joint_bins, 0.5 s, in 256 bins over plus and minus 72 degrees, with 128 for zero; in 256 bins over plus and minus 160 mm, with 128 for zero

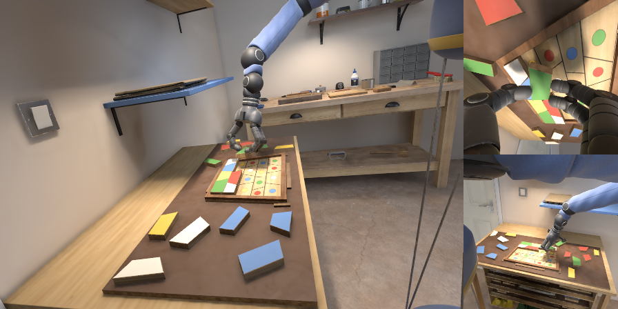R joints 80 78 -113 115 -39 -16 -20, 618 -473 83, 31 18 -93, -72 68 -11, 28, tips 0 -26 159, 15 25 160, -15 25 159. Torso joints 903. Base. Camera 718 419 388, -6 -94 -32, -98 11 -16

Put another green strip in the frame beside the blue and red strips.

123 124 125 126 134 128 119 23 128 128 128 128 128 128 128 128 128 128 128 128 128
